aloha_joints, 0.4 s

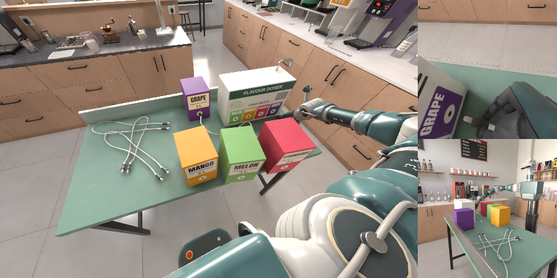R joints 88 89 -117 77 -99 32 -63, 481 -630 55, 66 31 -69, -12 -85 -51, 1, tips 17 36 124, 16 59 126, 7 45 63, -10 43 56, -22 42 51. Torso joints 758. Base. Camera 120 -37 612, 56 -24 -80, -40 -92 0
[1.536, 1.549, -2.049, 1.340, -1.731, 0.561, -1.094, 0.01, 0.017, 0.036, 0.124, 0.016, 0.059, 0.126, 0.007, 0.045, 0.063, -0.010, 0.043, 0.056, -0.022, 0.042, 0.051, 0.758, 0.000, 0.000, 0.000]

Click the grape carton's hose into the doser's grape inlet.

[1.535, 1.477, -2.037, 1.249, -1.636, 0.634, -1.189, 0.00, 0.019, 0.063, 0.112, 0.022, 0.028, 0.111, 0.007, 0.045, 0.063, -0.010, 0.042, 0.056, -0.021, 0.042, 0.051, 0.758, 0.000, 0.000, 0.000]
